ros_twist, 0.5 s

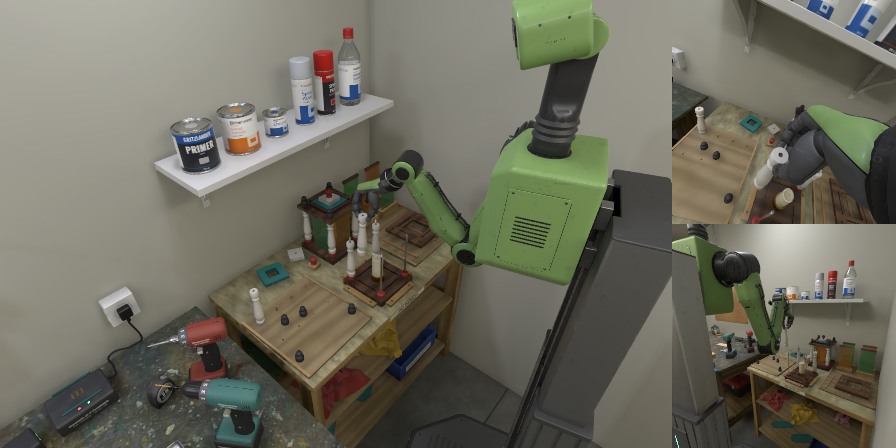R 484 -179 371, 11 17 -98, 93 -37 3, 17, tips 15 29 124, 24 63 125, 6 60 125, -10 38 59. Base. Camera 48 728 1067, 41 -70 -58, -88 -48 -5

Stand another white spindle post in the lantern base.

twist: {linear: {x: 0.000, y: 0.002, z: 0.000}, angular: {x: 0.00, y: 0.00, z: 0.00}}
gripper: {position: 0.002}
thumb: {thumb_x: 0.000, thumb_y: 0.000, thumb_z: 0.000}
index: {index_x: 0.000, index_y: 0.000, index_z: 0.000}
middle: {middle_x: 0.000, middle_y: 0.000, middle_z: 0.000}
ring: {ring_x: 0.000, ring_y: 0.000, ring_z: 0.000}
cmd_vel: {linear: {x: 0.000, y: 0.000}, angular: {z: -0.169}}
